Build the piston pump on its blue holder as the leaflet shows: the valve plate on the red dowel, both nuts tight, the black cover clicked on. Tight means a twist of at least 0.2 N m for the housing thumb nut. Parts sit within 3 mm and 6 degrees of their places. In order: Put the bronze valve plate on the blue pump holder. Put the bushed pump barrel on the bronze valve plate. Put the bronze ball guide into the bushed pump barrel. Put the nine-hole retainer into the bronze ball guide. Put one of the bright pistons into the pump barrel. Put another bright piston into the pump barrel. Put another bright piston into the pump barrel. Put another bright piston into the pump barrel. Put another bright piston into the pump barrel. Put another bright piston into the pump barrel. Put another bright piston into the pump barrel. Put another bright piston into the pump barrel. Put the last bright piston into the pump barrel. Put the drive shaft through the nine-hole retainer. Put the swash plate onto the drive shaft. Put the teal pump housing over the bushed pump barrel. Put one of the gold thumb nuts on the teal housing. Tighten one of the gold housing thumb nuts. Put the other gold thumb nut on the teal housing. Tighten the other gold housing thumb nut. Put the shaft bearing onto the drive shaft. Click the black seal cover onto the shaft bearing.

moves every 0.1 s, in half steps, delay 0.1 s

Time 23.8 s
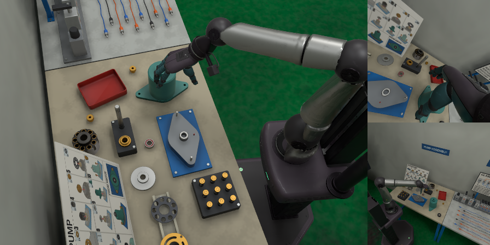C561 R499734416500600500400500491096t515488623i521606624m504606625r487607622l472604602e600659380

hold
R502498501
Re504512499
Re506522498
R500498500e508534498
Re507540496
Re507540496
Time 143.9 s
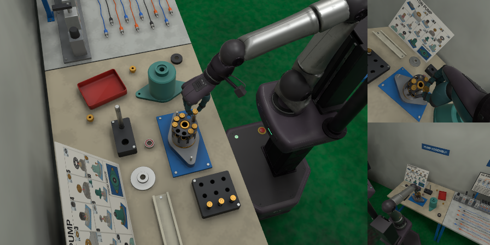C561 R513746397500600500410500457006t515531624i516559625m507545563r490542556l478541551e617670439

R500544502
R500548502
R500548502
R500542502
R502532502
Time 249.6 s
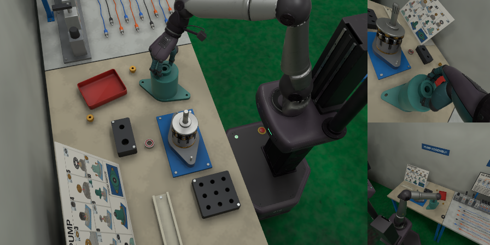C561 R488760451500600500431500427042t515518624i524574625m506575625r490541558l479540552e577674438

R502494502r500501499l500501499
R502490502
R502488502
R502486502498504500500r499501499l500501499
R502486500498510502500
R502488500500516502500
R502490500500522502500
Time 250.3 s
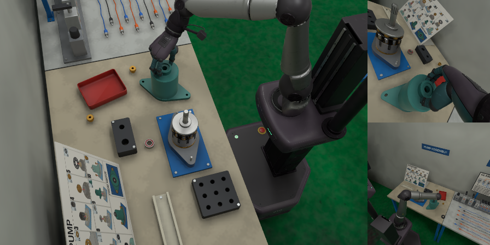C561 R488760451500600499430500429042t515518624i524574625m506575625r490542556l478542551e577673438

R502490500500526500500
R502490502500530500500
R502492502500530500500
R502492502500532500500
R502492502500532500500
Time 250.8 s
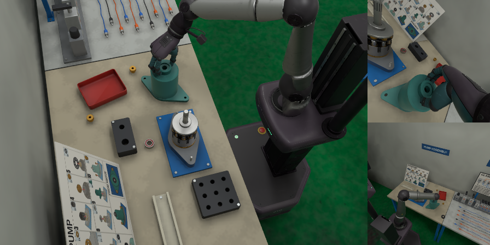C561 R488760451500600500418500443042t515518624i524574625m506575626r489542556l478542551e581672436

R502492502500532500500
R500492502500532502500
R502492502500530502500
R502492502500532500500
R502492502500532500500
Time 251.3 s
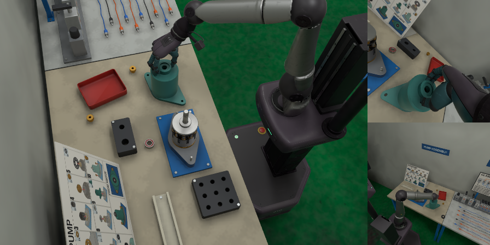C561 R488759452500600499407499463042t515518624i524574625m506575626r489542556l478542551e586671434

R502492502500532500500
R500492502500530500500
R502492502500530500500
R500490502502532502500
R500492502502532502500
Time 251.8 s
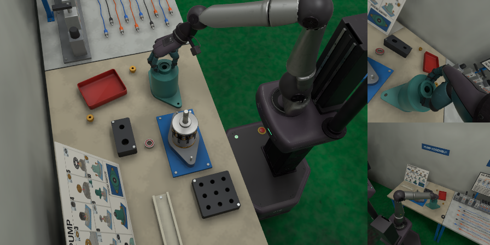C561 R488759452500600499401500484042t515518624i524574625m506575626r489542556l478542551e589670432

R502486502500530500500
R502486502500528500500
R502486502500526500500
R502490502500524500500
R500492502500520500500
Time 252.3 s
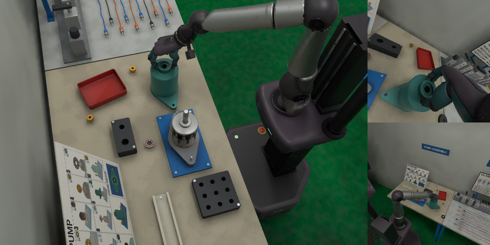C561 R488758452500600500400500505042t515518624i524574625m506575626r489542556l478542551e592670430

R500492502500514500500
R502494500500510500500
hold
hold
R502492502
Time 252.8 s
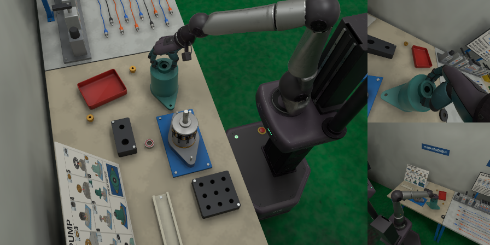C561 R488759452500600500401500516042t515518624i524574625m506575626r489542556l478542551e593670430

hold
hold
R502488502
R502484502
R502480502
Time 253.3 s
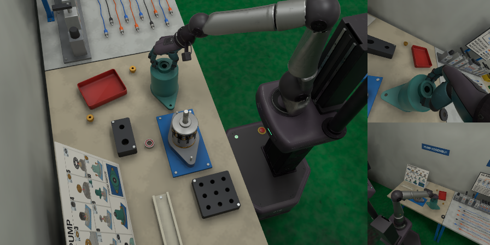C561 R488758452500600500401500516042t515518624i524574625m506575626r489542556l478542551e593670430

R502476500
R502474500
R502474500
R502474502t501531491m500484495r500501500
R502476502
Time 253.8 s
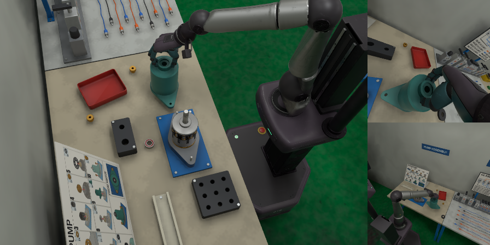C561 R488755452500600500401500516042t515518624i524574625m506575626r489542556l478542551e594669430

R502474500
R502474500
R502474500
R502474502
R502474500
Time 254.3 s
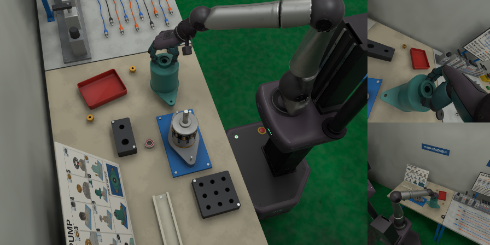C561 R488751452500600500401500516042t514518624i524574625m506575626r490543556l478542551e596669430

R502474500
R502478500
R502480500
hold
hold
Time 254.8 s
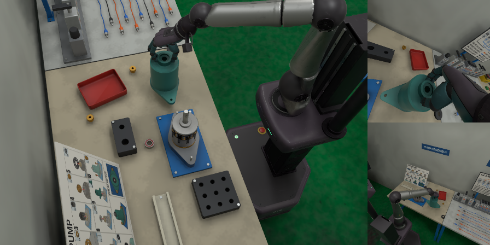C561 R488748452500600500401500516042t514518624i524574625m506575626r490543556l478542551e597669430

R502492502
hold
hold
hold
hold
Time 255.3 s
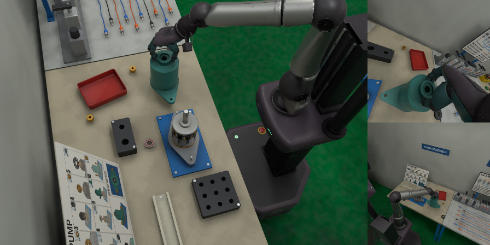C561 R488748452500600500401500516042t514518624i524574625m506575626r490543556l478542551e597669430

R502488500
R502484500
R502474500
R502466500
R502456502t503531491m500483494
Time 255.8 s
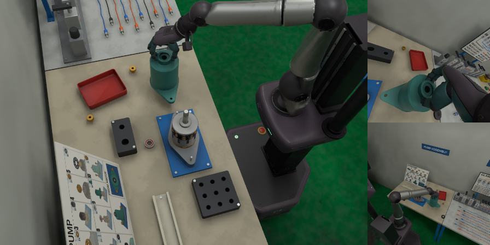C561 R488746452500600500401500516042t514518624i524574625m506575626r490543556l478542551e598669430

R502448502
R502442502
R502442500
R502446500
R502452500
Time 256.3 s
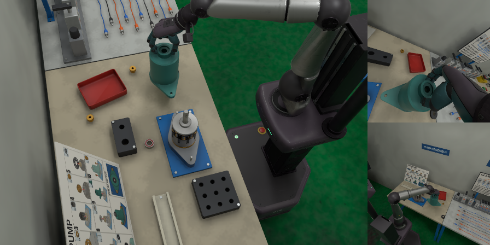C561 R488737452500600500401500516042t514518624i524574625m506575626r490543556l478542551e600669431

R502460500
R502466502
R502474502
R502480502
hold
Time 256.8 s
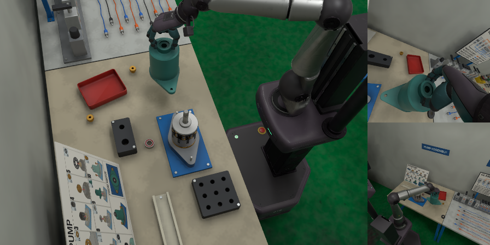C561 R488731452500600500401500516042t514518624i524574625m506575626r490543556l478542551e601669431

hold
Rt504531491
hold
hold
hold
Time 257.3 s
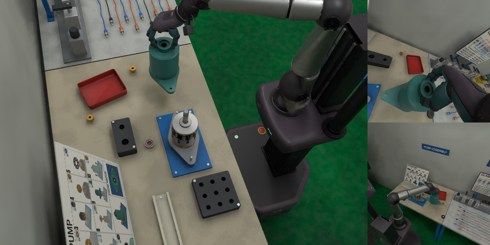C561 R488730452500600500401500516042t516518624i524574625m506575626r490543556l478542551e601669431

hold
R504494500
hold
hold
hold
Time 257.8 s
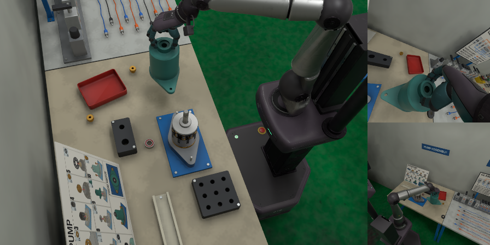C561 R488730452500600500401500516042t516518624i524574625m506575626r490543556l478542551e601669431

R502488502
R502484502t502530492m500484495
R504476500
R506468495
R507458489
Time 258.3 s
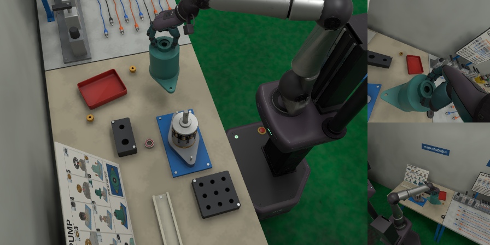C561 R488729452500600500401500516042t516517625i524574625m507575626r490543556l478542551e601669431

R508448483
R510442475
R513440467t501529492i498484496m499485495
R514440460
R518442454
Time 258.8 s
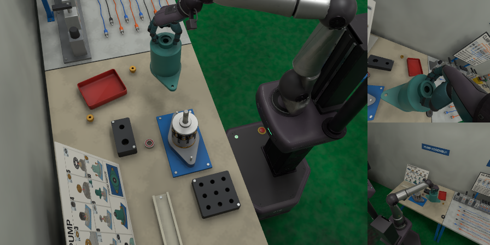C561 R489720448500600500401500516042t516517624i524574625m506575626r490543556l478542551e604669432

R518444452
R519448450
R519450448
R521452448
R521452446
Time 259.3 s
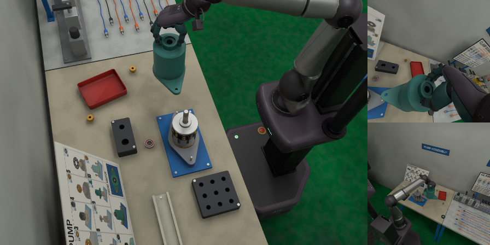C561 R493710437500600500401500516042t515517624i524574625m506575626r490543556l478542551e608669433

R521456444
R521458442
R521458442
R523460442
R523462442
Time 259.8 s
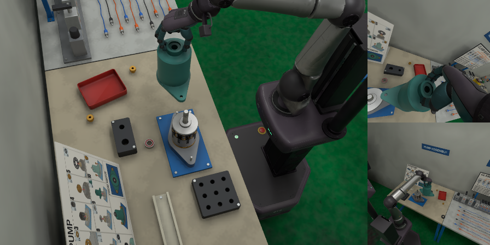C561 R496702425500600500401500516042t515517624i524574625m506575626r490543556l478542551e610669434

R523466442
R522468440
R522470438
R524474437
R524478435
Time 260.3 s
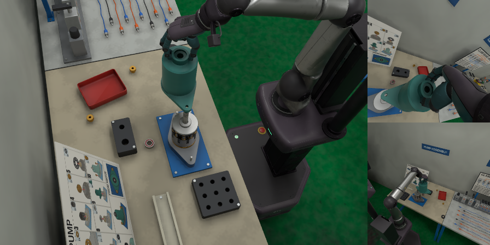C561 R500697412500600500401500516042t515517624i524574625m506575626r490543556l478542551e611669434

R524482437
R522490440
R523496444
R519506450
R516514460500498500500
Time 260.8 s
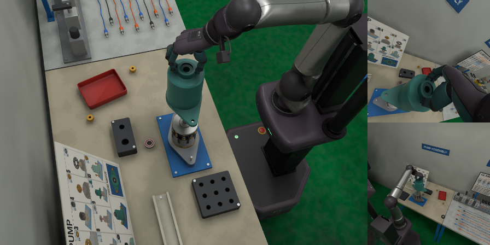C561 R504696399500600500401500516042t515517624i524574625m506575626r490543556l478542551e610669434

R513520473
R510522483
R507518491
R504514498
R502508502
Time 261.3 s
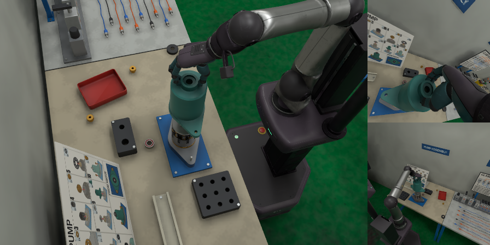C561 R506701394500600500401500515042t515517624i523574625m506575626r490543556l478542551e610669435

R502504502
hold
R502496502
hold
hold
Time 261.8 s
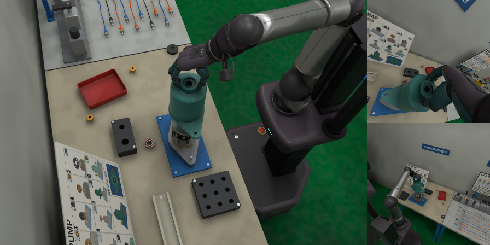C561 R506703394500600500401500515042t515517624i524574625m506575626r490543556l478542551e610669435

hold
hold
hold
hold
hold
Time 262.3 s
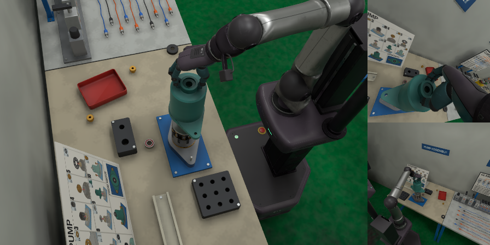C561 R506703394500600500401500515042t515517624i524574625m506575626r490543556l478542551e610669435

R503492506
hold
hold
hold
hold
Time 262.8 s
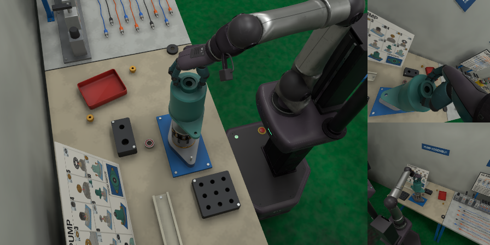C561 R506703394500600500401500515042t515517624i523574625m506575626r490543556l478542551e610669435

R502494502500502500500
R502498500502504500500
R502506500
R502514500
R502528502
